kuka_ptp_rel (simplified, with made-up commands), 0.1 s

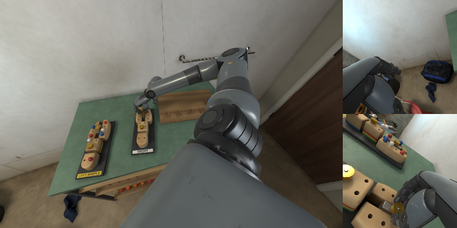R joints 42 90 -66 111 93 -28 -13, 535 -330 75, -1 0 -100, 77 64 -1, 16, tips 16 30 123, 25 63 124, 6 62 124, -13 42 57. L joints -10 63 45 133 75 -98 20, 414 444 356, 0 0 -100, -100 0 0, 96, tips 17 13 122, 29 -106 123, 6 -107 125, -18 -107 121. Torso joints 658. Base. Head -52 50. Camera 96 -60 629, 39 -51 -77, -79 -61 0

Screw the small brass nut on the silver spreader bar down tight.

R: PTP_REL {A1 -2.75, A2 0.13, A3 0.84, A4 1.49, A5 -13.25, A6 -0.22, A7 16.46}
R: GRIP(1.7)
L: PTP_REL {A1 -0.04, A2 -0.07, A3 0.10, A4 0.01, A5 0.02, A6 -0.03, A7 -0.06}
